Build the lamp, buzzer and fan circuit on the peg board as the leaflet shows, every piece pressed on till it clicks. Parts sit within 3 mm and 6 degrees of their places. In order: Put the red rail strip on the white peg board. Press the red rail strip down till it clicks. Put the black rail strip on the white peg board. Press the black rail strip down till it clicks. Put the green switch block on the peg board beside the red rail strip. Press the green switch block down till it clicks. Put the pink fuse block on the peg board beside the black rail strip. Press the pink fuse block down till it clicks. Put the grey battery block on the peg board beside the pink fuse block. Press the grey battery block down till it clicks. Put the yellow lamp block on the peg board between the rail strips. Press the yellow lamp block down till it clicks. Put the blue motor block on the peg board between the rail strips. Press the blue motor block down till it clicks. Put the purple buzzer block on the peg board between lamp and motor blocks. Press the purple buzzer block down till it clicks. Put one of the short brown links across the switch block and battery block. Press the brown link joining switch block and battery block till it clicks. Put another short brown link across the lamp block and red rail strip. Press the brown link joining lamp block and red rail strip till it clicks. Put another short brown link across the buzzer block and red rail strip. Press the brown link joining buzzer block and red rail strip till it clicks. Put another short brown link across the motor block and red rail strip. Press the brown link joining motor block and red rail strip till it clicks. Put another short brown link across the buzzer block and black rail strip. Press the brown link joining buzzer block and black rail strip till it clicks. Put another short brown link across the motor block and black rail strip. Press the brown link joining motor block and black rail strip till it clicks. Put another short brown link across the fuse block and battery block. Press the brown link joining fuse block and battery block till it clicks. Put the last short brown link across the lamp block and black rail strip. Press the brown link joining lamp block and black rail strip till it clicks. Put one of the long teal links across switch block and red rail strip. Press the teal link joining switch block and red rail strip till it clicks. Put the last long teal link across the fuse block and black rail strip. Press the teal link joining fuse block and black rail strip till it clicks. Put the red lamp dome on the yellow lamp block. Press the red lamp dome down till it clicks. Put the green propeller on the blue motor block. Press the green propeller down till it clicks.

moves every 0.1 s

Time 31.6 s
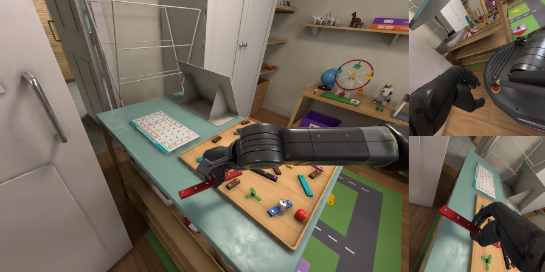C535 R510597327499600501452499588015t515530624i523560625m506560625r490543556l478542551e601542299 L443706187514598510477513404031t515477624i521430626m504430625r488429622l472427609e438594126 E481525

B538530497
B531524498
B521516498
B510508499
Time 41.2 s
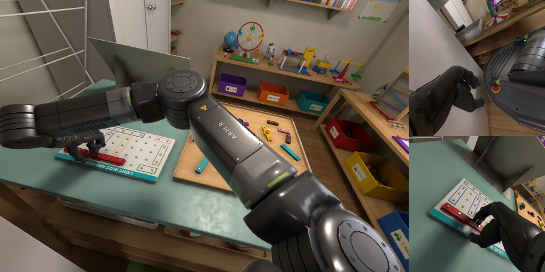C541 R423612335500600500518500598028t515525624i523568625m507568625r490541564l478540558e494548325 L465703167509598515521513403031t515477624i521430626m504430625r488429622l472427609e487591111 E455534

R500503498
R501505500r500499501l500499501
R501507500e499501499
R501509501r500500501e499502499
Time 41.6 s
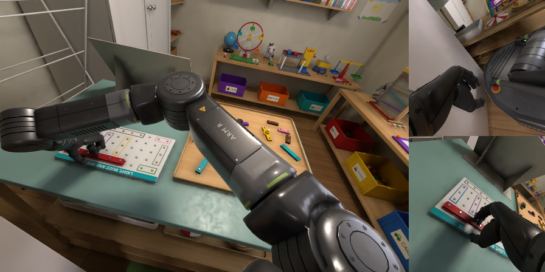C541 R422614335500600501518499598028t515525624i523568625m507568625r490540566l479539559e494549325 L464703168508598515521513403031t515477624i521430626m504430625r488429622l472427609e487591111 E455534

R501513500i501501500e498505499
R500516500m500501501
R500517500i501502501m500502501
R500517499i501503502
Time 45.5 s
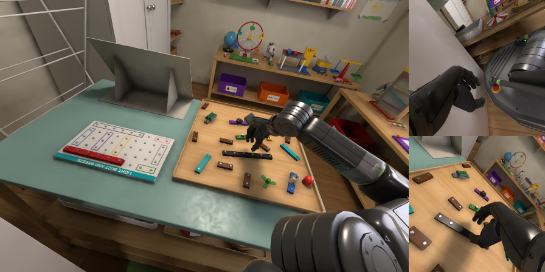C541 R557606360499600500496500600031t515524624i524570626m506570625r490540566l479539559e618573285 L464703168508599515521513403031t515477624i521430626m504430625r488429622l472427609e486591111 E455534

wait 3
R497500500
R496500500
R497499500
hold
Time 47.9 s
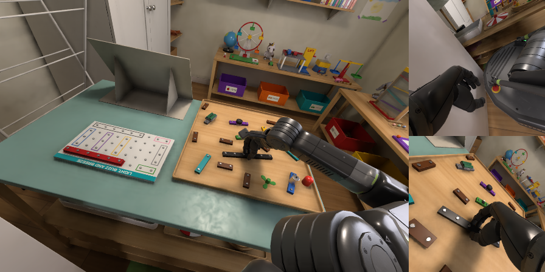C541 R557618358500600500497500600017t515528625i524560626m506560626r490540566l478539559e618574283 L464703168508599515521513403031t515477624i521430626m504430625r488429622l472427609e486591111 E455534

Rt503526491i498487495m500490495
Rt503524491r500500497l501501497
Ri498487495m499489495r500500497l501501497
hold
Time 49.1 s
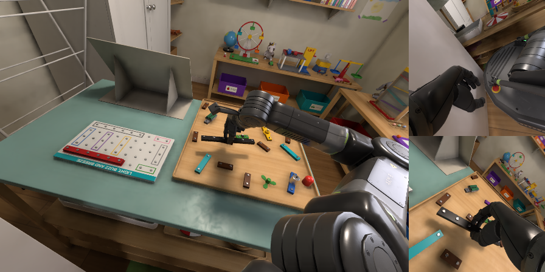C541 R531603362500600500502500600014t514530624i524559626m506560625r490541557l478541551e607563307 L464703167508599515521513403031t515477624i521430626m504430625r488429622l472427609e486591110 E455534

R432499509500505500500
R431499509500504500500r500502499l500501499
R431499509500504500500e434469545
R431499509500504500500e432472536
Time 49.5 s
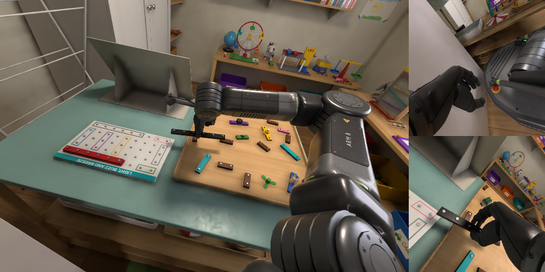C541 R504603365501600499509501600014t514530624i524559626m506560625r490543556l478542551e583549329 L464703167508599515521513403031t515477624i521430626m504430625r488429622l472427609e486591110 E455534

R432498509501504500500e429477528
R433499509500504501500e431483520
R432499509500504501500
R432499509500504500500
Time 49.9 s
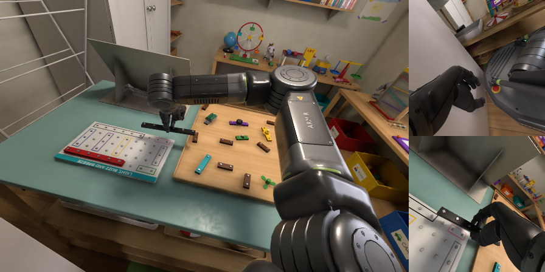C541 R476604369500600499515501599014t514530624i524559626m506560625r490543556l478542550e553542339 L464703168508599515521513403031t515477624i521430626m504430625r488429622l472427609e486591111 E455534

R432500509500503500500
R432500509501503500500e429499496
R433500509501504500500
R434500509501505500500
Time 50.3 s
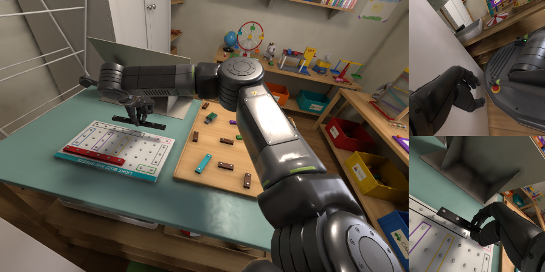C541 R452603372501600500520500598014t514530624i524559626m506560625r490543556l478542550e524541337 L465703167509599515521513403031t515477624i521430626m504430625r488429622l472427609e487591110 E455534

R440503508500505501500t504524492
R449510508
R465515506
R483518504
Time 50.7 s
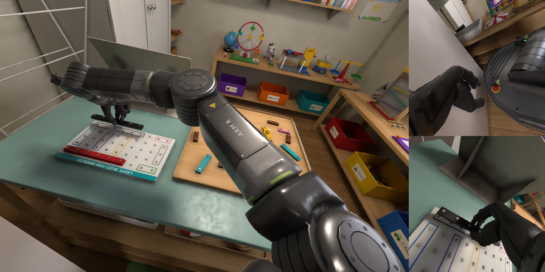C541 R431607375501600499524501597014t514530624i524559626m506560625r490543556l478542550e500548329 L465703167509598515521513403031t515477624i521430626m504430625r488429622l472427609e487591110 E455534

R496514503
R501507502
hold
hold
hold
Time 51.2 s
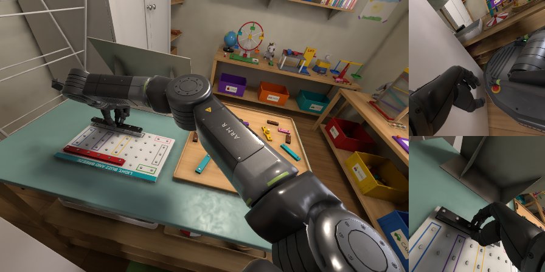C541 R429611375500600500524500597014t514530624i524559626m506560625r490543556l478542550e498551328 L465703167509598515521513403031t515477624i521430626m504430625r488429622l472427609e487591110 E455534

hold
R502499500
R502499501
R502498501
hold
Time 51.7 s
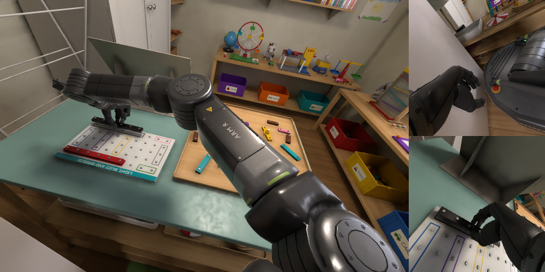C541 R430611376500600500524500597014t514530624i524559626m506560625r490543556l478542550e499551328 L465703167509598515521513403031t515477624i521430626m504430625r488429622l472427609e487591110 E455534

hold
hold
R501502500501499500500
R501504499e502497500
R502508499501499500500
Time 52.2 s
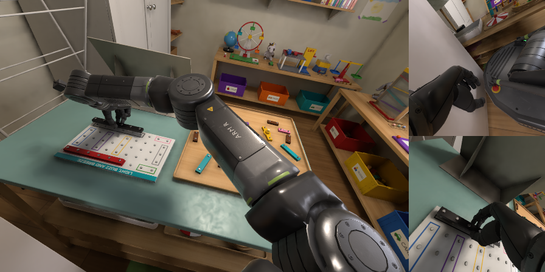C541 R430612375500600501523499597014t514530624i524559626m506560625r490543556l478542550e499550328 L465703167509598515521513403031t515477624i521430626m504430625r488429622l472427609e487591110 E455534

R501508500
R501508500
R500505501
R500504500
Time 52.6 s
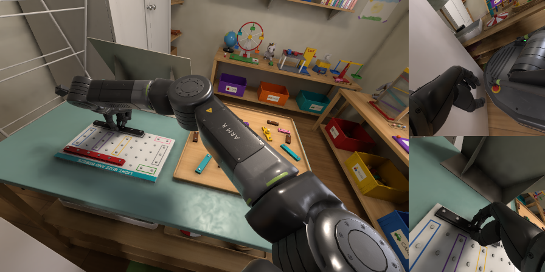C541 R430615375500600501523499597014t514530624i524559626m506560625r490543556l478542550e499552328 L465703167509598515521513403031t515477624i521430626m504430625r488429622l472427609e487591110 E455534

R500504500
R500503500
R500504500
hold
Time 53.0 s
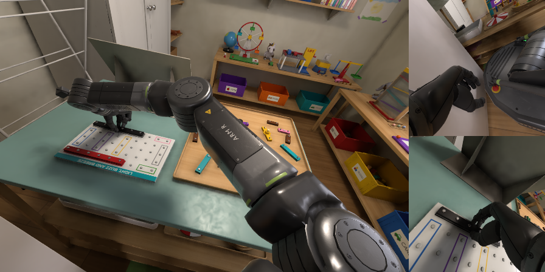C541 R430616376500600501523499597014t514530624i524559626m506560625r490543556l478542550e499552329 L464703168508598515521513403031t515477624i521430626m504430625r488429622l472427609e487591111 E455534

Rt505524491m500490496
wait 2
R500502501499500500500t502513497i499493498m499495498
R500500501t499500500i499500500m499500500
R500500501499500500500t500499500i500501500m500501500
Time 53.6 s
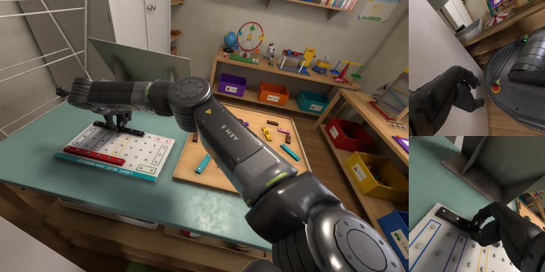C541 R430616376500600501523499597016t514529625i524559626m506560625r490543556l478542550e499552329 L464703167509598515521513403031t515477624i521430626m504430625r488429622l472427609e487591111 E455534

Rt500499500i500502500m500502500
Rt500499500i500502500m500502500
Rt501498500i500503500m500503500
Rt501496500i500504500m500503500
Rt500497500m500503500
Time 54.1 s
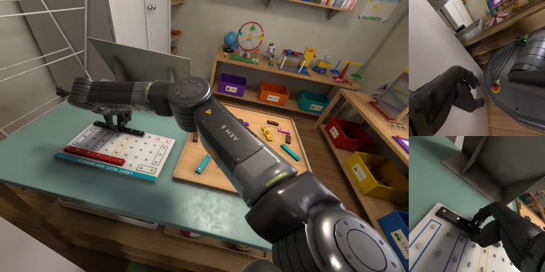C541 R430616376500600500523500597023t515526625i524563626m506564625r490543556l478542550e499552328 L465703167509598515521513403031t515477624i521430626m504430625r488429622l472427609e487591110 E455534

Rt500501500i500504500r500497503l500499501
R501498499t500501500i500504500m500503500r500498506l501498505
R501493499m500503500r500499505l500498504
R500487498r500500503l501499506
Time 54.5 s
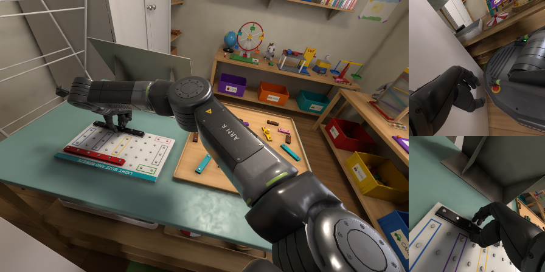C541 R430615375500600500523500597027t515525625i524568626m506567625r490541561l478540554e499552328 L465703167509598515521513403031t515477624i521430626m504430625r488429622l472427609e487591110 E455534

R498488494r500500502
R497493489r500500502l501500504
R497498488r500500502l500500502
R498500490r500500502
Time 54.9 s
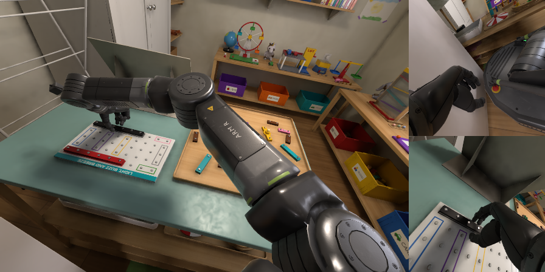C541 R429612372500600500523500597028t515525625i524568626m506568625r490541563l479539559e499550328 L465703167509598515521513403031t515477624i521430626m504430625r488429622l472427609e487591111 E455534

R499502494r500500502
R500503498r500500502l500500501
R501506500
R501508500
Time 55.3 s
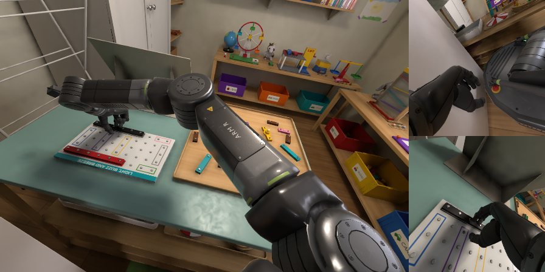C541 R429614370500600500523500597028t515525625i524568626m506568625r490541566l478539560e499551328 L465703167509598515521513403031t515477624i521430626m504430625r488429622l472427609e487591111 E455534

R501510500
R500514500i499501500
R500517500
R500519499
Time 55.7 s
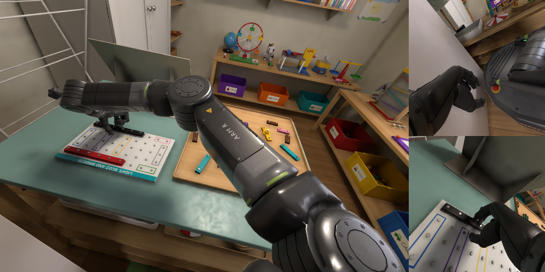C541 R428614371499600503523498597027t515525625i524567625m506568624r490541566l478539560e498552329 L464703168508598515521513403031t515477624i521430626m504430625r488429622l472427609e486591111 E455534

R501519499i500503501
Rm501502502
hold
Ri500504502m501503503
Ri500505502m501504503
R501511498i500506502
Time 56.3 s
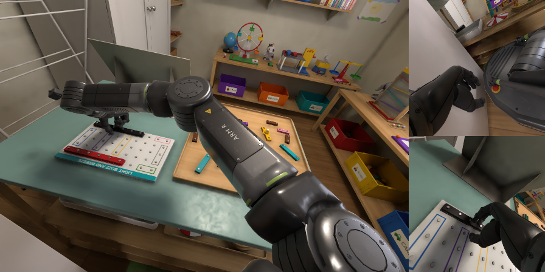C541 R428615372499600504523497597026t515525625i523566624m506566624r490541566l478539560e498552329 L464703168508598515521513403031t515477624i521430626m504430625r488429622l472427609e486591112 E455534

R501500498m501505503
R502489500t500499500i500507502m501505503e504489502
R504478501m501504502e506483502
R518472502499499500500i500499500m500501500
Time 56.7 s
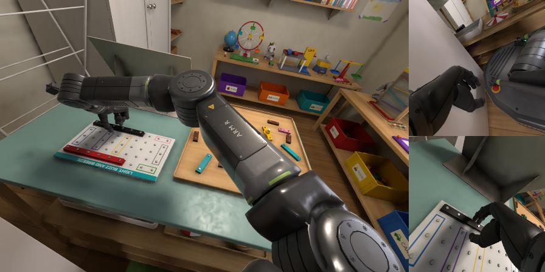C541 R430610370500600501523499597033t514525625i523573627m507572627r490541566l478539560e501548328 L465703167509599515521513403031t515477624i521430626m504430625r488429622l472427609e487591110 E455534

R539475504499497500500i500496499m499498498
R559484507499496500500
R568493508500494500500i500498499e574488522
R570499508500492500500e575493516
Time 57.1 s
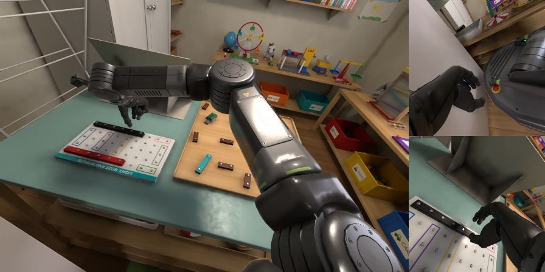C541 R446603372500600500519499598030t514524625i523570626m506570626r490541566l478539560e523542337 L464703167509598515521513403031t515477624i521430626m504430625r488429622l472427609e487591111 E455534

R571500507499492500500e577498509
R569500506499493500500e574503502
R569499507500494500500e573506495
R570501507500494499500e575509488
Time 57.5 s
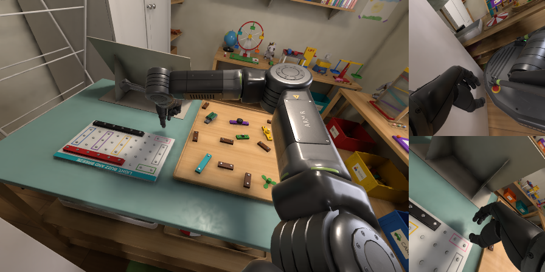C541 R479603375500600501507499600030t514524625i523569625m506570626r490541566l478539560e555542339 L465702167508599515521513403031t515477624i521430626m504430625r488429622l472427609e487590110 E455534

R570500508499493499500
R569501508499493499500
R569501508500494500500
R570500507500494500500
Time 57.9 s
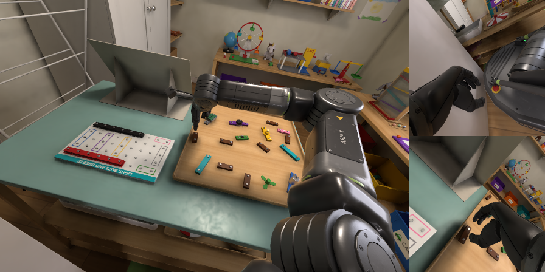C541 R507604379500600500497500600030t514524625i523569625m506570626r490541566l478539560e583550329 L464704168508598515521513403031t515477624i521430626m504430625r488429622l472427609e486592111 E455534

R569499507500494500500
R568500508500493499500e548528457
R567500508500492499500e540530456
R563501507500493499500e531529460
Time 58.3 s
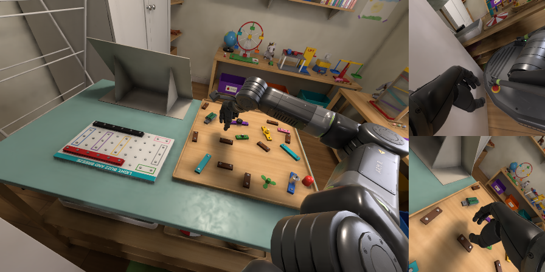C541 R536603382500600500487500599030t514524625i523569625m506570626r490541566l478539560e604560312 L464703167508599515521513403031t515477624i521430626m504430625r488429622l472427609e486591110 E455534

R557501506500494500500e523520466
R543506504e515513475
R527508503e509508484
R513507502
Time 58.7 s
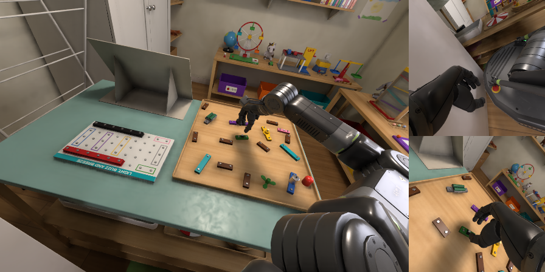C541 R554605384499600500482499598030t514524625i523569625m506570626r490541566l478539560e611567301 L464703167508599515521513403031t515477624i521430626m504430625r488429622l472427609e486591111 E455534

R504504501
R500501500
hold
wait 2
R498499500
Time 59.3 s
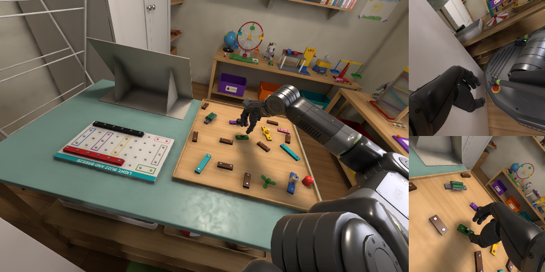C541 R556606384500600500482500598030t514524625i523569625m506570626r490541566l478539560e611567300 L464703167508599515521513403031t515477624i521430626m504430625r488429622l472427609e486591110 E455534

R497499500
hold
R497500499
hold
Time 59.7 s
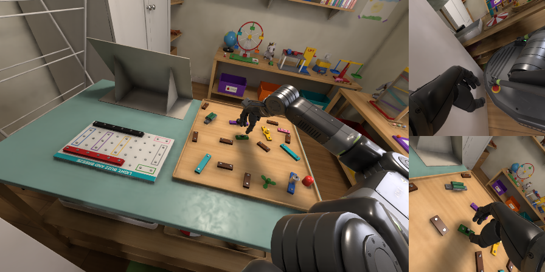C541 R556607384500600500482500598030t514524625i523569625m506570626r490541566l478539560e611567300 L464703167508599515521513403031t515477624i521430626m504430625r488429622l472427609e486591110 E455534

hold
hold
R500505501
R501512501
R501519500
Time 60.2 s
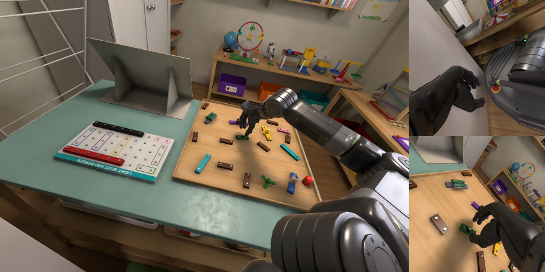C541 R556610384500600500482500598030t514524625i523569625m506570626r490541566l478539560e612567300 L464703167508599515521513403031t515477624i521430626m504430625r488429622l472427609e486591110 E455534

R499521500
R498518500
R498513500t501503500i500497500m500497500
R499508500t501505500i500495500m500495500
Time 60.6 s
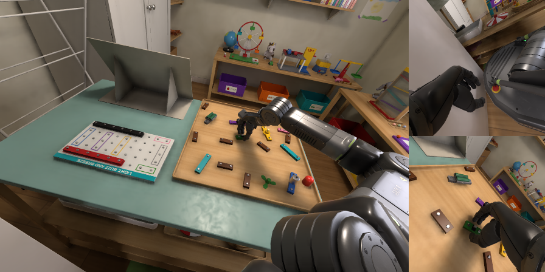C541 R556617384500600500482500598027t515526625i523568625m506568626r490541566l478539560e612567300 L464703167508599515521513403031t515477624i521430626m504430625r488429622l472427609e486591110 E455534

R499504500t500505500i500495500m500495500
Rt500505500i500495500m500494500e499504500
Rt500505500i500495500m500495500
Rt500505500i500495500m500494500
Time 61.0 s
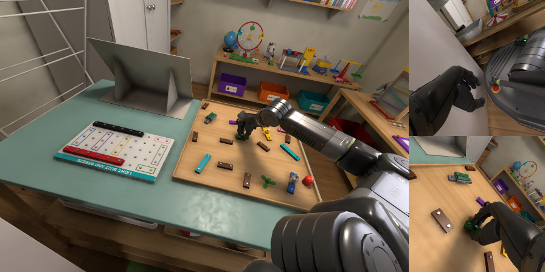C541 R556618384500600500482500598018t515530625i524563626m506563626r490541566l478539560e612567300 L464703167508599515521513403031t515477624i521430626m504430625r488429622l472427609e486591110 E455534

Rt500504499i500498499m500498499
Rt501512496i499496498m500495497r500500498l501500498
Rt502520493i499492497m500492496r500500497
Rt502521493i499491497m500491496l501500497
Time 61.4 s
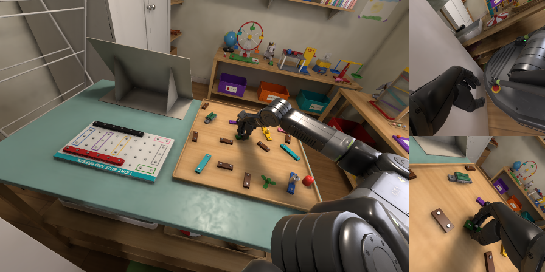C541 R556618384500600500482500598015t515532624i524562625m507562625r490541564l479539558e612567300 L464703167508599515521513403031t515477624i521430626m504430625r488429622l472427609e486591110 E455534

Ri499489497m499490496r500500497
Rr500500497l500500497
Ri498490497
Rt502520493r500500497l500500498
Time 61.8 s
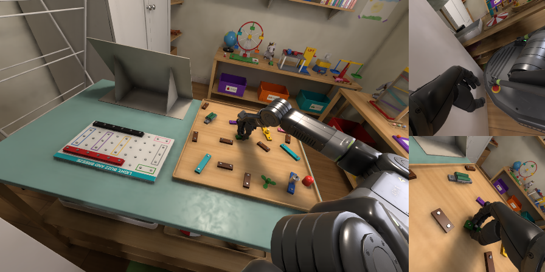C541 R556618384500600500482500598015t515532624i524561625m506562625r491540561l479539555e612567300 L464703167508599515521513403031t515477624i521430626m504430625r488429622l472427609e486591110 E455534

R499493500l500501498
R499482500r500501497l500501498
R491471495
R476464487499500499500r499501498l500501498
